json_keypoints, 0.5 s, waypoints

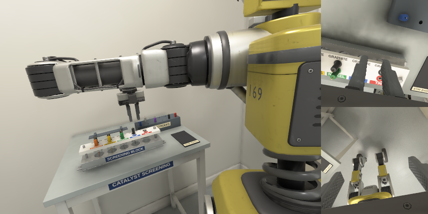R 384 -126 369, 0 0 -100, 0 -100 0, 110. L 266 440 134, 0 0 -100, 53 -85 0, 24. Base. Camera -318 195 346, 94 19 -27, 17 -98 -11
{"right": {"points": [383.7, -125.6, 489.3, 383.8, -60.6, 369.3, 383.7, -190.6, 369.3]}, "left": {"points": [265.6, 440.3, 254.2, 277.6, 421.7, 134.2, 254.3, 458.8, 134.1]}, "base": [0.0, 0.0, 0.000]}

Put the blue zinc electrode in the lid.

{"right": {"points": [383.9, -125.8, 489.5, 383.9, -60.7, 369.5, 383.8, -190.7, 369.5]}, "left": {"points": [351.7, 449.2, 212.4, 363.3, 430.4, 92.4, 340.0, 467.4, 92.3]}}
